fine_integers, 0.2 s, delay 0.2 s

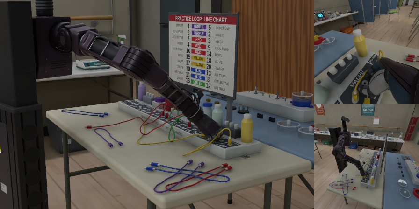R 446 -507 55, 66 25 -71, 6 -96 -29, 12, tips 13 22 104, 13 56 105, 5 37 62, -9 34 57, -18 33 52. Base. Camera -779 -1458 526, 68 70 -22, 72 -70 0
44609,-50662,5548,-26577,690,-10208,1196,1256,2208,10447,1284,5630,10496,540,3699,6217,-855,3409,5740,-1778,3275,5241,0,0,0

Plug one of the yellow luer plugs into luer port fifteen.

44220,-51109,5859,-26587,764,-10149,2315,1260,2145,10450,986,7751,10469,536,3700,6255,-854,3411,5535,-1780,3275,5082,3,-13,-1
